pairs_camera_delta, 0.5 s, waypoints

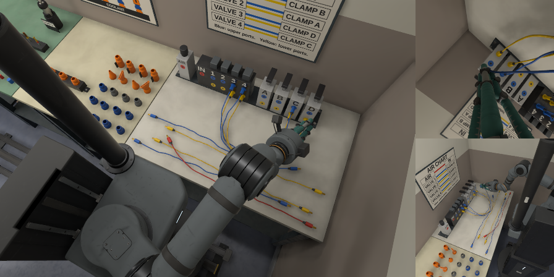R 347 -49 933, 66 -44 61, -23 66 72, 15. Base. Camera 979, -5 -41 -91

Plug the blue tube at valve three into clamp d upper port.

position x=+7 y=-1 z=+31 rotation rx=-0.4 ry=-7.6 rz=-15.4 grip=-15 | base forward=+0 left=+0 turn_left=+0.0
